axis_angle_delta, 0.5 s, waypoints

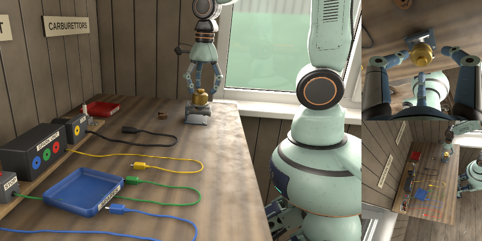R 286 -129 114, 1 0 -100, -84 -54 -1, 72, tips 0 -39 146, 46 26 146, -35 20 146. Base. Camera 403 728 325, -6 -93 -36, -100 5 4

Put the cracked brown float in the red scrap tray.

position: 7.0 -0.7 2.5; rotation: -0.01 0.00 1.00 10.6; gripper: 5.3; thumb: 0.0 0.8 -0.1; index: -1.8 -0.9 -0.1; middle: 0.9 -0.4 -0.1
base: 0.0 0.0 0.0
